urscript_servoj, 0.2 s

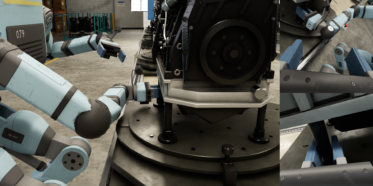R joints 54 1 -93 87 142 84 98, 593 137 743, 100 8 3, 8 -99 -6, 24. L joints -31 58 24 137 -66 48 -35, 373 322 860, 38 -87 -31, -83 -47 29, 94. Torso joints 115. Camera 538 -936 1045, -3 96 -28, 100 3 -1
servoj([0.9412, 0.0234, -1.6150, 1.5172, 2.4735, 1.4589, 1.7181]) # right
rq_move(190) # right
servoj([-0.5381, 1.0086, 0.4249, 2.3921, -1.1438, 0.8464, -0.6111]) # left
rq_move(0) # left
set_torso([0.115])

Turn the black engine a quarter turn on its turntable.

servoj([0.9376, 0.1042, -1.6406, 1.6386, 2.4581, 1.4474, 1.7503]) # right
rq_move(255) # right
servoj([-0.5393, 1.0116, 0.4285, 2.3985, -1.1479, 0.8435, -0.6036]) # left
